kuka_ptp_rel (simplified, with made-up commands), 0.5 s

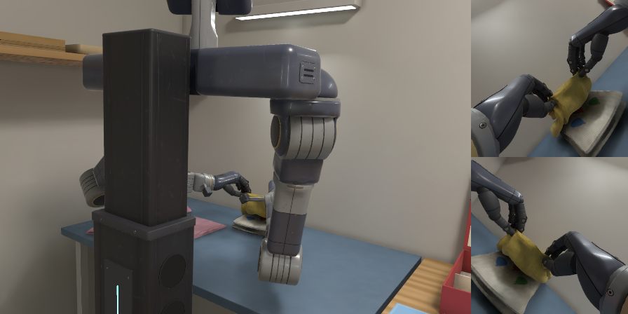R joints -47 20 14 76 -21 -11 16, 573 146 124, 64 37 -67, 58 34 74, 0, tips 21 45 122, 22 61 127, 4 56 126, -13 50 122, -28 53 110. L joints 88 44 -97 88 -47 21 83, 563 266 124, 67 -28 -69, -58 38 -72, 0, tips 18 -48 122, 21 -62 127, 4 -55 125, -12 -51 122, -28 -52 110. Torso joints 580. Base. Camera -581 -561 484, 78 60 -16, 61 -79 4

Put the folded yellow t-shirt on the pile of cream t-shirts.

R: PTP_REL {A1 -1.59, A2 -1.48, A3 1.08, A4 0.71, A5 -0.48, A6 -0.95, A7 1.47}
L: PTP_REL {A1 2.28, A2 0.34, A3 -3.29, A4 0.97, A5 -0.30, A6 -1.03, A7 0.80}
